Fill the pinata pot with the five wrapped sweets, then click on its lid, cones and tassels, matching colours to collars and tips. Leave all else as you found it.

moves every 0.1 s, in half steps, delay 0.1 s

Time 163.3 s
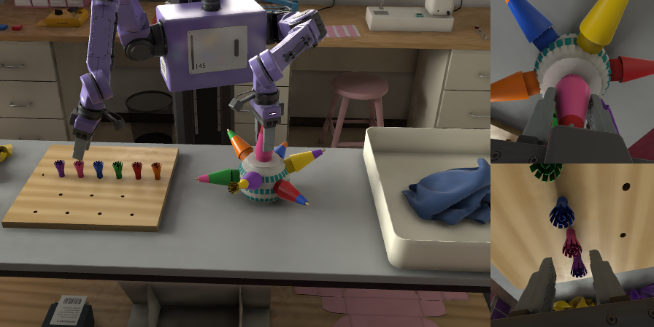C532 R386712600466594504491501400043e410602658 L514695586500600500535500406041e547641664

R480564501
R484548502
R490528501e492512485
hold
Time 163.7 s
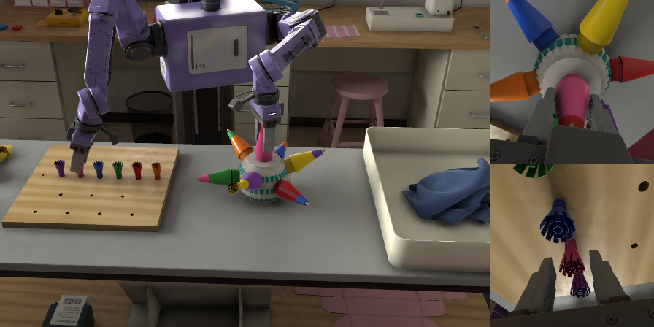C532 R383721600466594504491501400043e410606652 L514695586500600500535500406041e547641664

hold
R500500500498500500481
hold
hold
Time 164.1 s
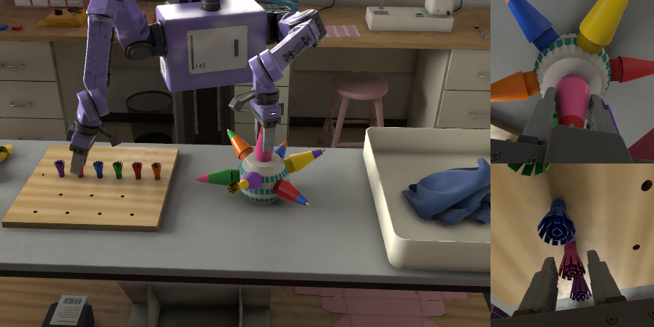C532 R382721600466594503491500400027e409606652 L514695586500600500535500406041e547641664

hold
R502496500
R502478498500500500496
R502456498500500496500
R506432497502498484500
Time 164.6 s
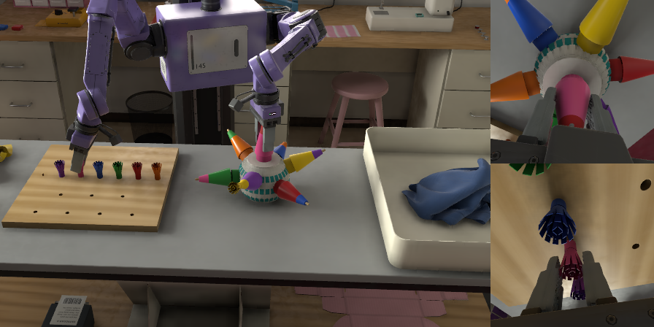C532 R382719600466594503491500400027e409604654 L514695586500600500535500406041e547641664

R511418495504498470500
R522414489505498458500e402488562
R535418480506500452500e403502548
R556436469506500452500e419518522
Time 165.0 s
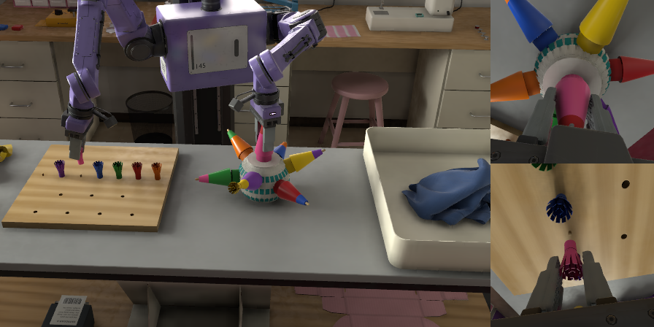C532 R385706599482598504492503400027e395601664 L514695586500600500535500406041e547641664

R573456461506498452500 L500510500
R588478457506498452500
R594494457506500450500
R598504460504500450500
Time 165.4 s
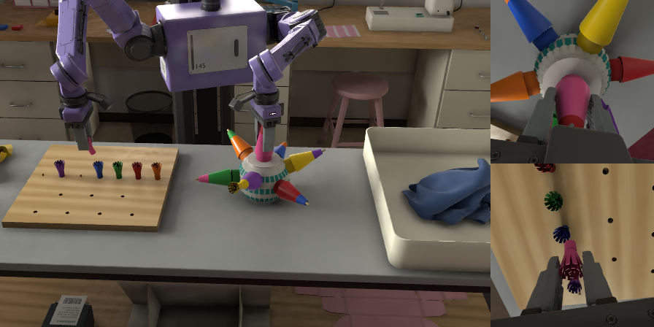C532 R397699593509599508494508401027e386607662 L514695586500600500535500406041e547641663

R597510462504500450500
R599514462504500452500
R599516464504500452500
R599520466504500452500e469564454
